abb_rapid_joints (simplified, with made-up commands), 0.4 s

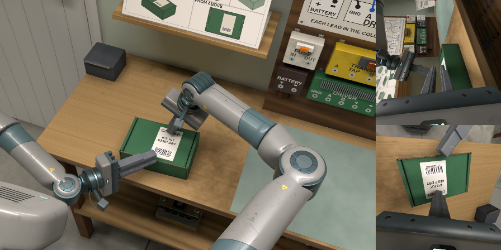R joints 93 26 -92 91 -86 69 -105, 675 -25 858, 11 32 -94, 16 93 34, 0. L joints 77 35 -117 137 -31 -69 -161, 554 -8 856, 78 -61 -14, -18 -1 -98, 14. Torso joints 578. Base. Camera -79 -297 1869, 61 18 -78, 34 -94 5
T_ROB_R: MoveAbsJ [92.8,26.1,-92.5,91.3,-85.8,68.8,-104.7], v10, fine, tool0;
T_ROB_R: g_MoveTo 0.0;
T_ROB_L: MoveAbsJ [77.0,35.3,-117.2,136.8,-30.7,-69.3,-160.9], v10, fine, tool0;
T_ROB_L: g_MoveTo 14.3;
Set_torso [577.6];
Set_base [0.0,0.0,0.0];

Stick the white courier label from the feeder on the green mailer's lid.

T_ROB_R: MoveAbsJ [91.7,28.5,-93.6,98.8,-89.0,67.1,-99.2], v100, fine, tool0;
T_ROB_L: MoveAbsJ [82.6,57.7,-120.9,140.0,-42.4,-45.8,-152.0], v300, fine, tool0;
T_ROB_L: g_MoveTo 39.3;
Set_base [-0.2,0.0,0.0];
